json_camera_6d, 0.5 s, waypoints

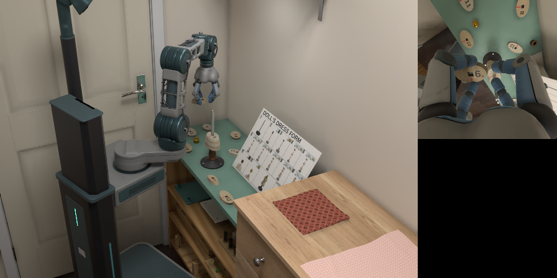R -10 -181 2335, 0 86 51, 69 37 -62, 45, tips 0 -39 157, 24 0 153, 0 24 152, -41 0 157. Base. Camera 1300, 0 -86 -50
{"arm": {"position": [-0.010, -0.181, 2.335], "rotation": [0.719, -0.349, 0.601, 0.695, 0.367, -0.619], "gripper": 0.045, "thumb": [0.000, -0.039, 0.157], "index": [0.024, 0.000, 0.153], "middle": [0.000, 0.024, 0.152], "ring": [-0.041, 0.000, 0.157]}, "base": [0.000, 0.000, 0.000]}

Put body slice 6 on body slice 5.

{"arm": {"position": [0.013, -0.176, 2.248], "rotation": [0.990, 0.073, -0.118, -0.139, 0.496, -0.857], "gripper": 0.030, "thumb": [0.000, -0.029, 0.154], "index": [0.023, 0.000, 0.152], "middle": [0.000, 0.023, 0.152], "ring": [-0.023, 0.000, 0.152]}, "base": [0.000, 0.000, 0.001]}
